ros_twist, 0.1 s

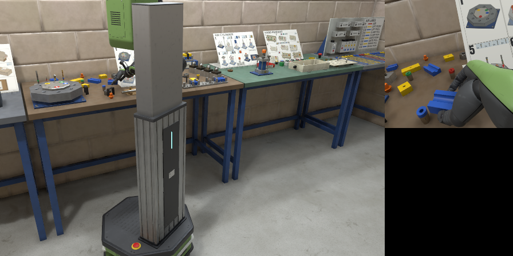R 490 -300 916, 59 41 -70, 64 -76 9, 22, tips 16 21 124, 16 70 125, 6 45 62, -10 43 56. Base. Camera -936 1084 1472, 47 -78 -41, -85 -53 3

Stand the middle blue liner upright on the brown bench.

twist: {linear: {x: -0.003, y: 0.006, z: -0.090}, angular: {x: -0.01, y: 0.06, z: 0.00}}
gripper: {position: 0.007}
thumb: {thumb_x: 0.000, thumb_y: 0.000, thumb_z: 0.000}
index: {index_x: 0.000, index_y: 0.000, index_z: 0.000}
middle: {middle_x: 0.000, middle_y: 0.000, middle_z: 0.000}
ring: {ring_x: 0.000, ring_y: 0.000, ring_z: 0.000}
cmd_vel: {linear: {x: 0.000, y: 0.000}, angular: {z: 0.00}}
